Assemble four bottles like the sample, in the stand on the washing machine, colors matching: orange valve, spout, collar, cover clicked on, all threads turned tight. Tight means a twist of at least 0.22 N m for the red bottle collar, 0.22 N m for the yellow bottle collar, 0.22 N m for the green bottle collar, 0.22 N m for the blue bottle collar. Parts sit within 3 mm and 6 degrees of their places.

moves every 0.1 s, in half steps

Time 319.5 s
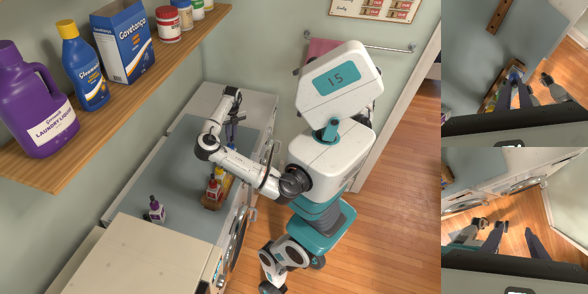C545 R602726531500600500574500568060e673679541 L508737493500600500593500538017e484676422

hold
hold
hold
hold
L500496500500500500506
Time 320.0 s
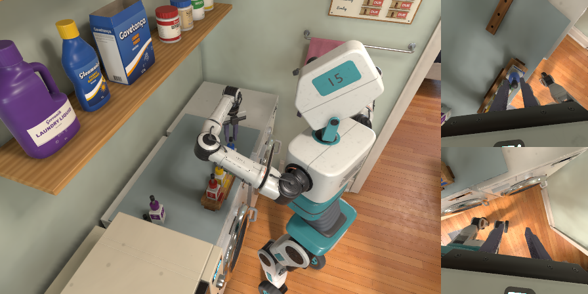C545 R602726531500600500574500568060e673679541 L507737493500600500592500538036e484676422

L500476500
L496454499
L477452489500490500500
L452462479500478500500
L420478466500466500500
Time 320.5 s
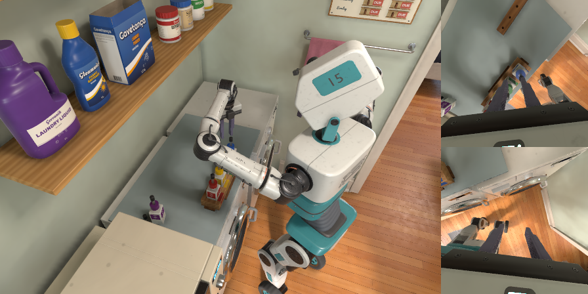C545 R602726531500600500574500568060e673679541 L500726490500600500588500548036e484673419

L398492453500456500500e481500439
L390502446500452500500
L390506444500450500500
L393512439500448500500
L394516435500448500500
